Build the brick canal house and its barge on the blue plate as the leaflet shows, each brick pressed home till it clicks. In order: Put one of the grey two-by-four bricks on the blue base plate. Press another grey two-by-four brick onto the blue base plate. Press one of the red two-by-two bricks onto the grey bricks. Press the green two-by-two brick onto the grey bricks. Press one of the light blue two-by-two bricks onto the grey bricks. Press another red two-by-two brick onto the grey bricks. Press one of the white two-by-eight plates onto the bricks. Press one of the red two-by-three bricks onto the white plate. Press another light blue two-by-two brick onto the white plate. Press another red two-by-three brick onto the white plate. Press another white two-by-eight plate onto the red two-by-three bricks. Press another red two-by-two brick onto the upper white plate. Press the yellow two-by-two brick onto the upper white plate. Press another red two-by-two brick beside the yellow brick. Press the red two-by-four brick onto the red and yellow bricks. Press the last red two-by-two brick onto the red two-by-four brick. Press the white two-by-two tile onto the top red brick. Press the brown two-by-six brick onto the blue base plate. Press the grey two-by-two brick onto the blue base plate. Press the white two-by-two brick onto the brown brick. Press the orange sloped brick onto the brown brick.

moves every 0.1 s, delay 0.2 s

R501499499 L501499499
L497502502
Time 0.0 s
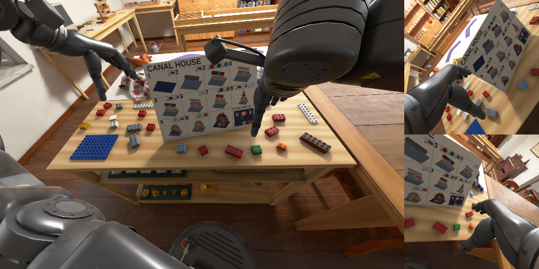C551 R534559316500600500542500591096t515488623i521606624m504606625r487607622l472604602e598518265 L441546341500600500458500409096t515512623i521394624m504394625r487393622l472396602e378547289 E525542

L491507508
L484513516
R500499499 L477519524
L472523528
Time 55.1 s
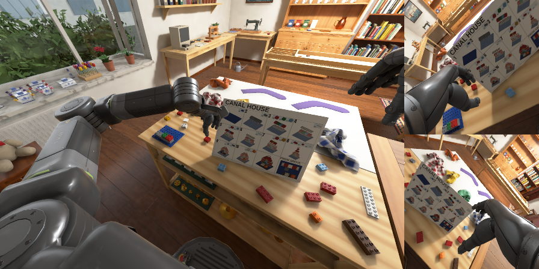C545 R591538316500600500526500597096t515488623i521606624m504606625r487607622l472604602e628525236 L510591354500600500443500418040t515481624i524426626m507427625r490460566l479461559e418556331 E525542

B511491422
B511491421
B511490419
B511491421
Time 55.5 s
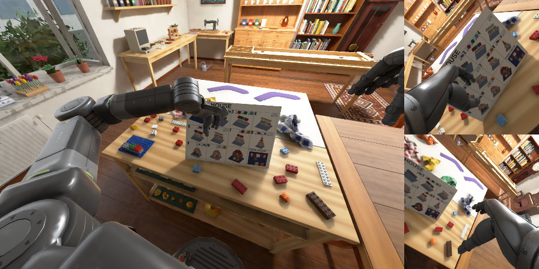C545 R591538316500600500526500597096t515488623i521606624m504606625r487607622l472604602e628525235 L510591354500600500443500418040t515481624i524426626m507427625r490460566l479461559e417556331 E525542

B512491422
B511492427
B510492431
B509493437
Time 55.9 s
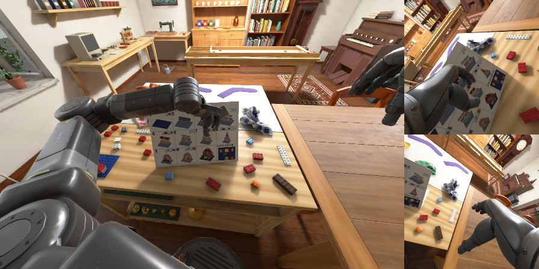C545 R591538316500600500526500597096t515488623i521606624m504606625r487607622l472604602e627525236 L510591354500600500443500418040t515481624i524426626m507427625r490460566l479461559e417556331 E525542

B508493443
B507494451
B506495460
B505497469
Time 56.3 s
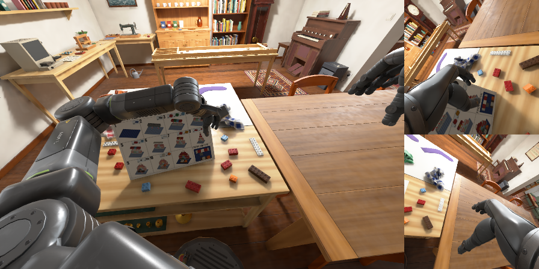C545 R591538315500600500526500597096t515488623i521606624m504606625r487607622l472604602e627525236 L510591354500600500443500418040t515481624i524426626m507427625r490460566l479461559e417556331 E525542

B503498478
B502499489
hold
hold
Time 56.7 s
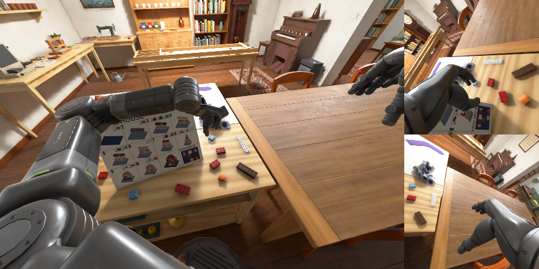C545 R591538316500600500526500597096t515488623i521606624m504606625r487607622l472604602e627525236 L510591354500600500443500418040t515481624i524426626m507427625r490460566l479461559e417556331 E525542

hold
hold
hold
L500502502500496500500t500505500i500495499m500494500
L500505506500492500500t500507500i500493499m500492500
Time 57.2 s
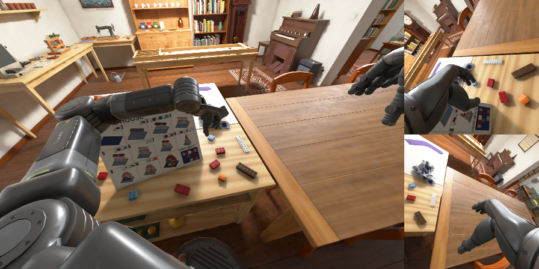C545 R591538316500600500526500597096t515488623i521606624m504606625r487607622l472604602e628525236 L510591354500600500443500418040t515481624i524426626m507427625r490460566l479461559e417556331 E525542

L500509510500487500500
L500511513500483500500
L501512514501482500500
L501513515501481500500
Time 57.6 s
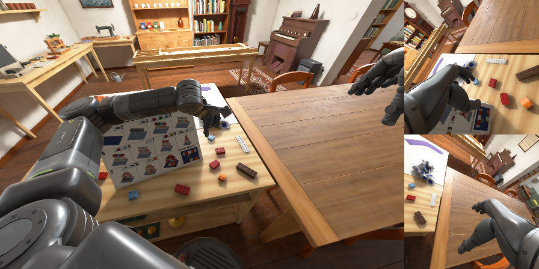C545 R591538316500600500526500597096t515488623i521606624m504606625r487607622l472604602e628525236 L510594358500600499458500409053t515487624i524419625m507419625r490460566l479461559e421558333 E525542

L501513514500481500500
L500513514500481500500
L500513515500481500500
L500513515500481500500e518504505
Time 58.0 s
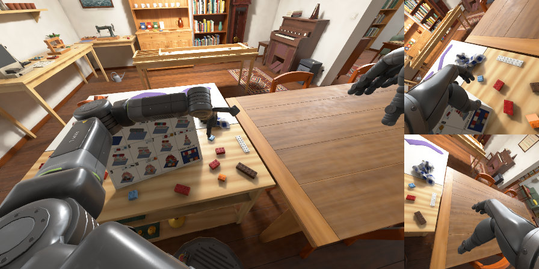C545 R591538316500600500526500597096t515488623i521606624m504606625r487607622l472604602e627525236 L511600364501600500481500402054t515487624i524419625m507419625r490460566l479461559e427561335 E525542

L501513515501481500500
L501512515501481501500
L500513514500481501500
L500513514500481500500
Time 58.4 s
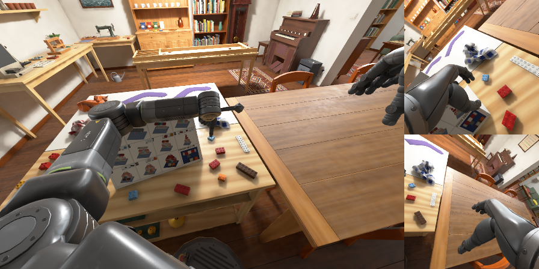C545 R591538315500600500526500597096t515488623i521606624m504606625r487607622l472604602e627525236 L511606371500600500509500400054t515487624i524419625m507419625r490460566l479461559e435563337 E525542

L500513515500481500500
L500513515501481500500
L501513515501481500500
L501513514500481500500e522504501
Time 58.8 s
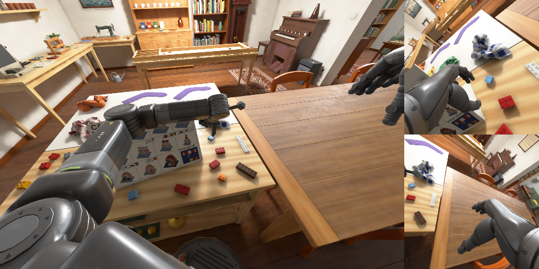C545 R591538315500600500526500597096t515488623i521606624m504606625r487607622l472604602e627525236 L511612377500600500537500407054t515487624i524419625m507419625r490460566l479461559e444567338 E525542

L500513515500481500500
L500512515501481500500
L500515514500482500500
L500516514500482500500
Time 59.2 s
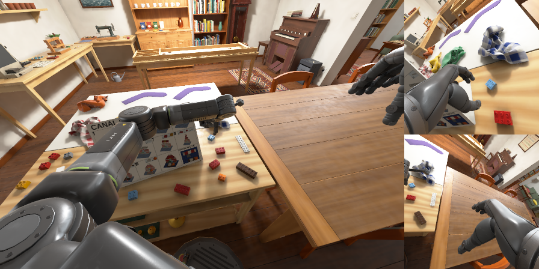C545 R591538315500600500526500597096t515488623i521606624m504606625r487607622l472604602e627525236 L511618384500600500561500421054t515487624i524419625m507419625r490460566l479461559e453569338 E525542

L500520514501483500500
L500523512501485500500
L499522507500491500500
L500516502500496500500
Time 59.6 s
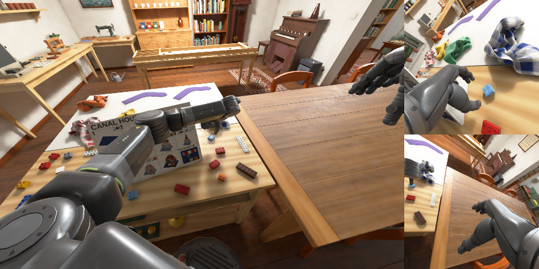C545 R591538315500600500526500597096t515488623i521606624m504606625r487607622l472604602e627525235 L512626390500600500579500439054t515487624i524419625m507419625r490460566l479461559e464573336 E525542

L499510500
L499505499
hold
hold
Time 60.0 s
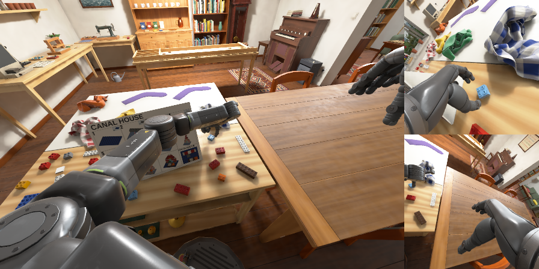C545 R591538315500600500526500597096t515488623i521606624m504606625r487607622l472604602e627525235 L512632391500600499583500444054t515487624i524419625m507419625r490460566l479461559e467575335 E525542

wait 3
L498499500
hold
hold
L499499500
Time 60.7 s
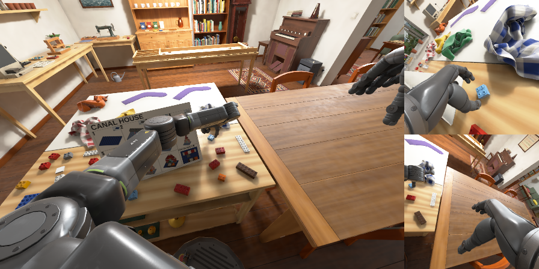C545 R591538315500600500526500597096t515488623i521606624m504606625r487607622l472604602e627525235 L511633392500600500583500444054t515487624i524419625m507419625r490460566l479461559e467575335 E525542

hold
L500500500t500496500i500503500m500502500
L502506501501501500500t500494500i500505500m500505500
L504513502501503500500
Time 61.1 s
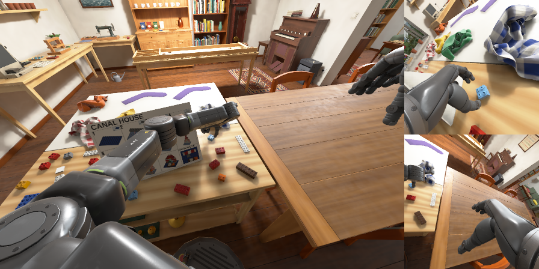C545 R591538315500600500526500597096t515488623i521606624m504606625r487607622l472604602e627525235 L512633392500600500583500444053t515487624i524420625m507419625r490460566l479461559e467575335 E525542

L504516502500503500500t500496500i500505500m500505500
L502514502t500496500m500505500
L500510501i500504500m500505500
L500505499t500496500i500504500m500505500
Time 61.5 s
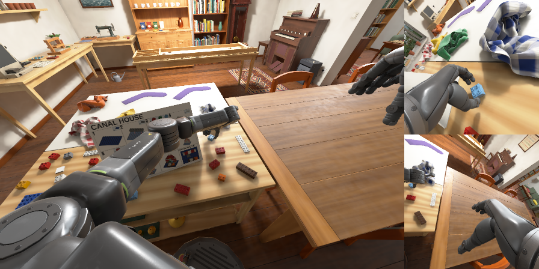C545 R591538315500600500526500597096t515488623i521606624m504606625r487607622l472604602e627525235 L513639393500600500581500442040t515481624i524426625m507425625r490460566l479461559e470578333 E525542

L500502499t500496500m500504500
Lt500496500i500504500m500504500
Lt500496500m500504500
Lt500495500i500503500m500505500
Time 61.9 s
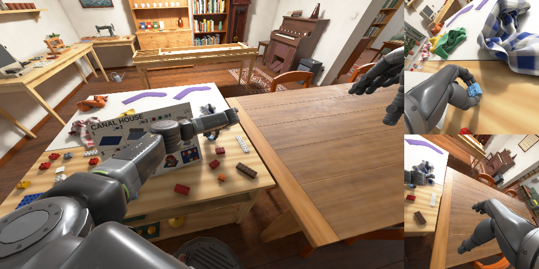C545 R591538315500600500526500597096t515488623i521606624m504606625r487607622l472604602e627525235 L513641393500600500581500442031t515476624i524430625m507431625r490460566l479461559e471578333 E525542

Lt500501500i499504501m500499500
Lt501487497i499505499m499506498r500500499l500500499
Lt502473491i498511497m499512495r500500497l500500498
Lt504463485i498515495m499517493l501500497
L499497499i498516495r500500497
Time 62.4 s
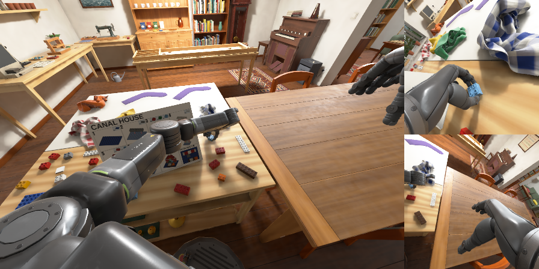C545 R591538315500600500526500597096t515488623i521606624m504606625r487607622l472604602e627525235 L513641393500600500581500442027t515474624i524433625m506433625r490460565l479461558e471578333 E525542

L499488499t504465486i498518494m499519492r500500497l501499497e497492502
L499476499500501499500e492487505
L498463495500506500500r500500497l500500498e482483508
L497457489500512500500r500499497l500500498
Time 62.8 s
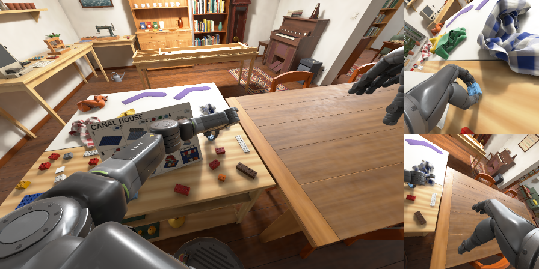C545 R591538315500600500526500597096t515488623i521606624m504606625r487607622l472604602e627525235 L513636393500600500581500441026t515473624i524433625m505433625r490460561l479460555e469576334 E525542

L497457485500516500500
L497463483500518500500
L498468482499519500500r500499498l500499498
L498469482499519500500
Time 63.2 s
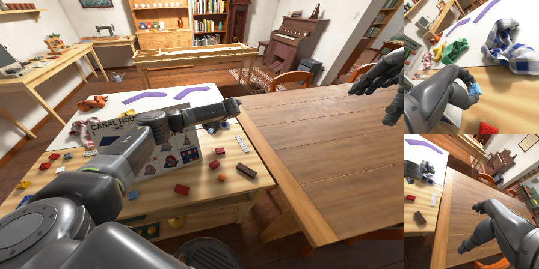C545 R591538315500600500526500597096t515488623i521606624m504606625r487607622l472604602e627525235 L513620388500600501567501425026t515473624i524433625m505433625r490459558l479460553e456569337 E525542

L498470483500519500500e476484502
L497470483500519500500t503465485r500499499l500499499
L497470482500519500500
L498470482500519500500
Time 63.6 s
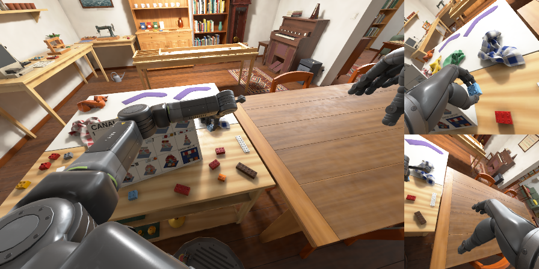C545 R591538315500600500526500597096t515488623i521606624m504606625r487607622l472604602e627525235 L512609381500600501546501411026t515473624i524433625m505433625r490458557l478459551e446563338 E525542

L498470483499519500500
L498469483499519500500
L498470482500519500500
L498471482500518500500
